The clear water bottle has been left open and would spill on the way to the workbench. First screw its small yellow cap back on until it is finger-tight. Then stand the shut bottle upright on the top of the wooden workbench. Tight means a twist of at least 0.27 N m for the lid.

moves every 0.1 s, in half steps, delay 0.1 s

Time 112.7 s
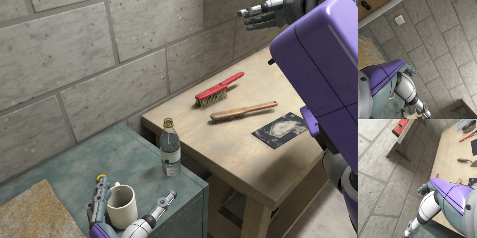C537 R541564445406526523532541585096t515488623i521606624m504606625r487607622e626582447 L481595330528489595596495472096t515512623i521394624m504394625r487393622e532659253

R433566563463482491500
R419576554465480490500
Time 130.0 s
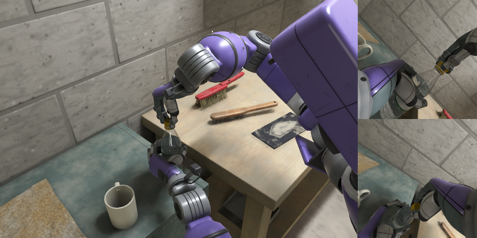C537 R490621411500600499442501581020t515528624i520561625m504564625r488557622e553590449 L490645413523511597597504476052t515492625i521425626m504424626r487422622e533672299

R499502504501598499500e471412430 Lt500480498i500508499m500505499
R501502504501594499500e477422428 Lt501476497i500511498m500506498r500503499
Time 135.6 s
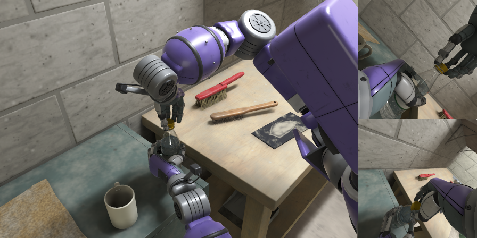C537 R490622411500600500523500597025t515527624i521567626m504568625r488561622e544571430 L490645413523511597597504476044t515486624i521428625m504427625r487426621e533672300

R500500500500454500500t500493500i500506500m500506500r500511500
R501500499499426501500m500503500r500510500e535522550
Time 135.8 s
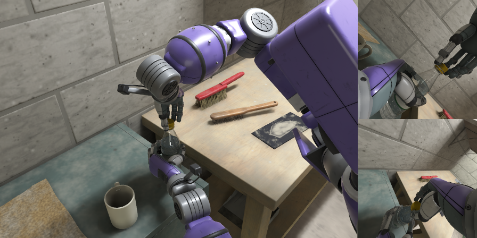C537 R490622411500600500518500598027t515527624i521568626m504570625r488563622e545570431 L490645413523511597597504476044t515486624i521428625m504427625r487426621e533672300

R503500500499412501500t500496500e540540564
R501500501500410500500i500501500e540554567
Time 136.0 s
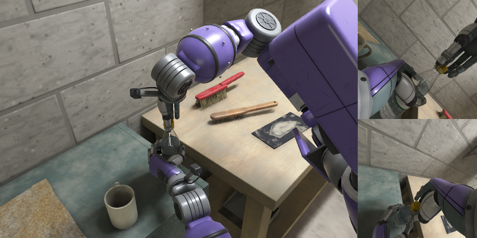C537 R490622411500600500481500598036t515521624i521573626m504573625r488572622e549572436 L490645413523511597597504476044t515486624i521427625m504427625r487426621e533672300

R500500500500410500500e539568566
R500500500500408500500e537580561
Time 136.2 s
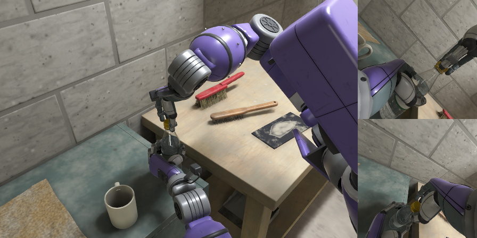C537 R490622411500600500449500586037t515521624i521573626m504573625r488573622e553577443 L490645413523511597597504476044t515486624i521427625m504427625r487426621e533672300

R501500501500410500500e543574553
R501500501500410500500e546568544
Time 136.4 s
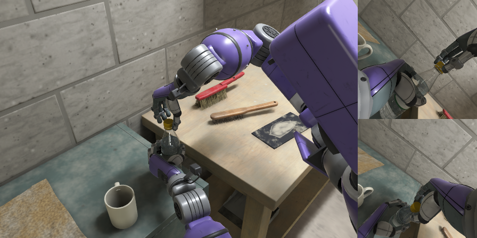C537 R490622411500600500423500564037t515521624i521573626m504573625r488573622e557586450 L490645413523511597597504476044t515486624i521427625m504427625r487426621e533672300

R501500501500410500500
R501502501500410500500
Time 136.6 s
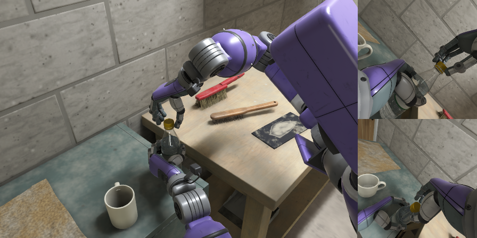C537 R490622411500600500406500534037t515521624i521573626m504573625r488573622e562594455 L490645413523511597597504476044t515486624i521427625m504427625r487426621e533672300

R500502500500410500500
R500500500500416500500
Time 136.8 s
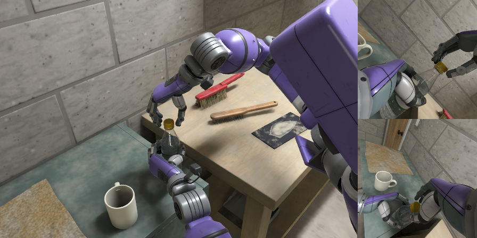C537 R490622411500600500400500500037t515521624i521573626m504573625r488573622e567598458 L490645413523511597597504476044t515486624i521427625m504427625r487426621e533672300

R500500500500448500500
hold
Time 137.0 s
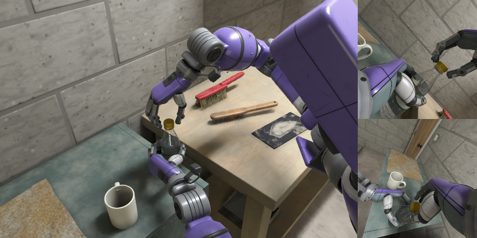C537 R490622412500600500404500473037t515521624i521573626m504573625r488573622e570601459 L490645413523511597597504476044t515486624i521427625m504427625r487426621e533672300

hold
R500500500499500499500
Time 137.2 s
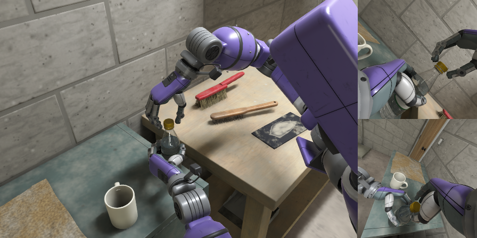C537 R490622411499600500405500469037t515521624i521573626m504573625r488573622e570601459 L490645413523511597597504476044t515486624i521427625m504427625r487426621e533672300

hold
R500500500500500500500
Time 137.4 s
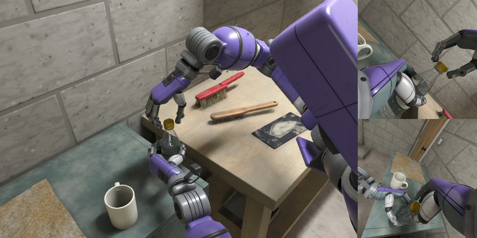C537 R490622412500600500405500469037t515521624i521573626m504573625r488573622e570601459 L490645413523511597597504476044t515486624i521427625m504427625r487426621e533672300

Rt500503500i500496500m500497500r500497500
R503500500500502500500t500505500i500494500m500495500r500495500
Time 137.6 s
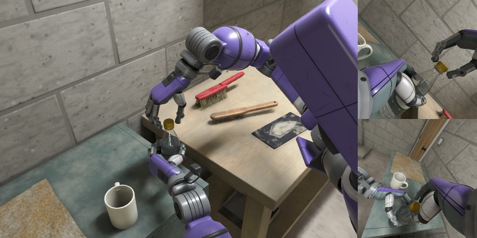C537 R490622411500600500405500469037t515521624i521573626m504573625r488573622e570601459 L490645413523511597597504476044t515486624i521427625m504427625r487426621e533672300

R506500500500504500500t500505500i500494500m500495500r500495500
R503500500500506500500t500505500i500494500m500495500r500495500 Lt500471494r502504499
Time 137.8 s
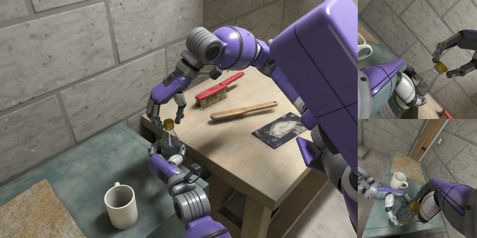C537 R491622411500600500405500470030t515524624i521569626m504569625r488570622e570601460 L490645413523511597597504476044t515486624i521427625m504427625r487426621e533672300

R500500500500508500500t500504500i500494500m500495500r500495500
R500500500500514500500t500504500i500498500m500495500r500495500
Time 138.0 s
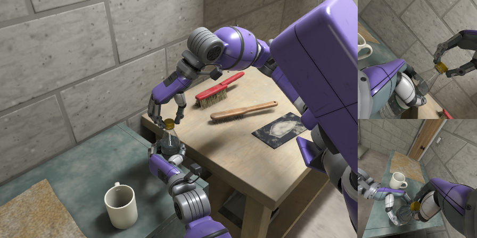C537 R491622412500600500404500472025t515526624i521566626m504567625r488567622e571601460 L490645413523511597597504476044t515486624i521427625m504427625r488426621e533672300

R500500500500526500500t500499500m500498500r500495500
R500502500501556499500t501511497i499492498m500498499r500494500e487480493
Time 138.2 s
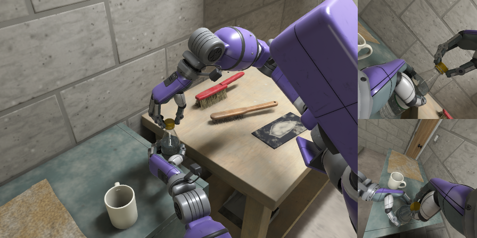C537 R491622412500600500402500479024t515527625i522565626m504565626r488564622e570601460 L490645413523511597597504476044t515486624i521428625m504427625r489426621e533672300

R501502499501584499500t502521494i499486496m501495498r500496500
R499500499500596500500t502523493m501495498
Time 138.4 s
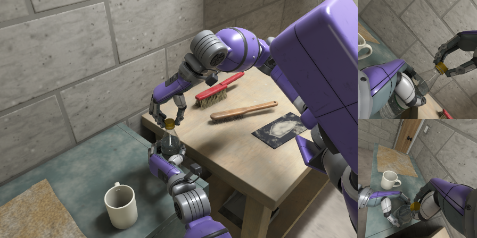C537 R491622412500600500400500504022t515527624i521565626m504565625r488560622e569599459 L490645413523511597597504476044t515486624i521428625m504427625r489426621e533672300

R499500499499598501500t502523492i499485495m501493497
R500500500500596500500t502525491i499483494m500492497e437456458
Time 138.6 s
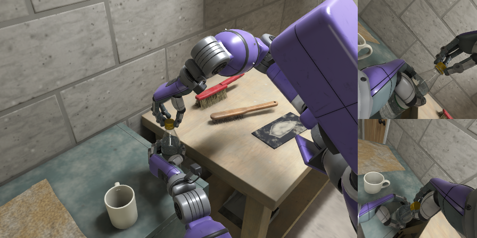C537 R491622411500600500408500539021t515529624i522565626m504565626r488559622e564596456 L490645413523511597597504476044t515486624i521428625m504427625r489426621e533672300

R500500500500598500500t503526490i499482493m500491496
R499502499500598500500e437456447
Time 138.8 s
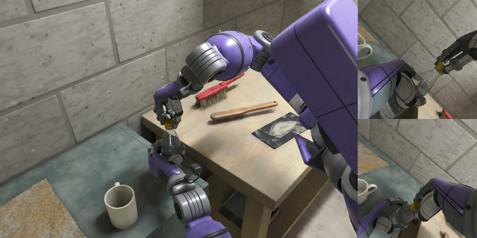C537 R491622411500600500429500570021t515529624i522565626m504565625r488559622e558592452 L490645413523511597597504476044t514486624i521428625m504427625r489425621e533672300

R499502499500592497500e454436441
R500500500501570499500e475436449
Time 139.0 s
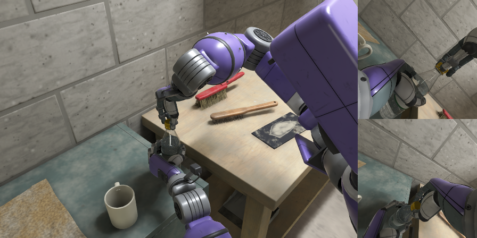C537 R491622411500600499458500591020t513530624i522564625m504566625r488559622e551587447 L490645413523511597597504476044t514486624i521428625m504427625r489425621e533672300

R500498503501548501500e488456464 Lt503471494r500504500
R500500503500526500500t510525491i498485495m500489496 L500502500499498499500
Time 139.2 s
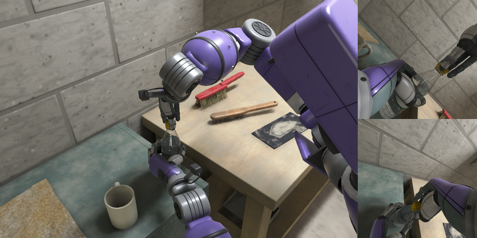C537 R491622411500600500481500598020t510530623i523563625m504567625r488559622e548580441 L491645413524510597597504476044t514486624i521428625m504427625r489425621e533672299

R500500500500512500500
Rt512525490m500487495
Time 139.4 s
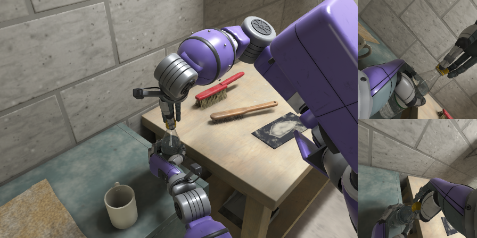C537 R491622412500600500489500599020t509530623i523562625m504568626r488559622e547577439 L491645413523511597597504476044t514486624i521428625m504427625r489425622e534672300

hold
Rt513526491
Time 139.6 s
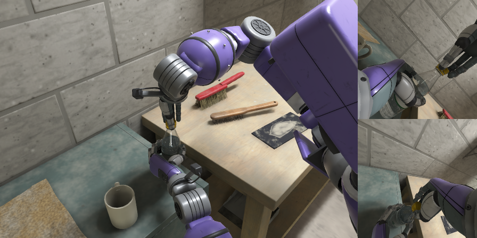C537 R491622411500600500489500599020t510530623i523562625m503567626r488559622e547577439 L491645413523511597597504476044t514486624i521428625m504427625r488425622e534672300

Lt505472494r499505499
R500500500499506499500t514526491e501490493
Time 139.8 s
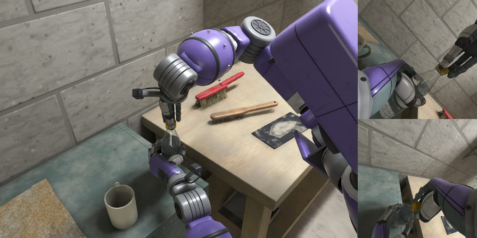C537 R491622411500600500489500599020t510530623i523562625m503567625r488559622e547577439 L491645413523511597597504476044t514486624i521428625m504427625r488425622e534672300

R500500500499528499500e496474476
R501500501500548500500e488464462
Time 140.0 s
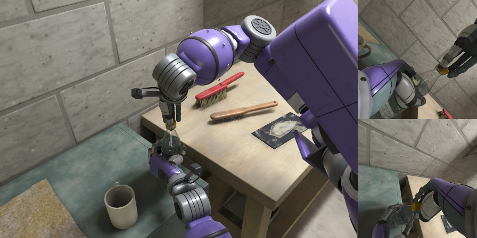C537 R491622411500600500493500600020t510530623i523562625m503567625r488559622e547577438 L491645413524511597597504476044t514486624i521428625m504427625r488425622e533672299

R500500500500540500500t515526490
R500500500500522500500 L497502500
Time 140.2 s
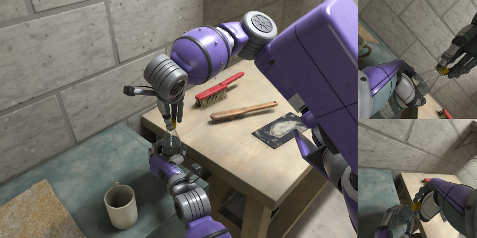C537 R491622411500600500511500599019t509530623i523561625m503567625r488559622e546573434 L491645413524511597597504476043t514486624i521428625m504427625r488425622e533672299

Rt518526490i497487495e497494491
hold
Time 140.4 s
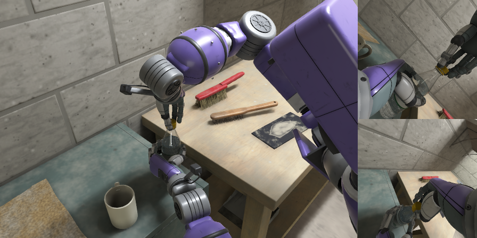C537 R490622412500600500516500599019t508530623i523561625m504567625r488559622e545572433 L491645413524511596597504475043t514486624i521428625m504427625r488425622e533672299

Rt520526490 Lt506471494
hold
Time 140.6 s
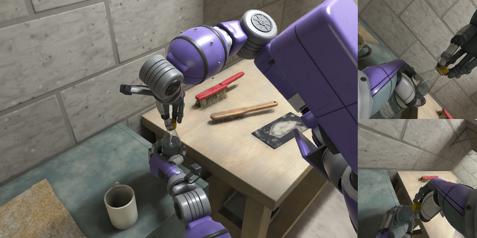C537 R490622411500600500516500599019t508530623i523561625m504567625r488559622e545571432 L491645413524511596597504475043t514486624i521428625m504427625r488425622e533672299

R501500501500506500500
R501500501500516500500e496494490
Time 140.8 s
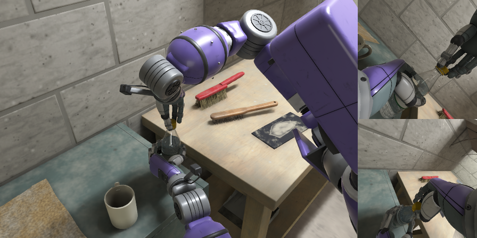C537 R490622411500600500516500599019t509530623i523561625m504567625r488559622e545571432 L491645413524511596597504475043t514486624i521428625m504427625r488425622e533672299

R501500501500524500500
R503500500500520500500e495490486
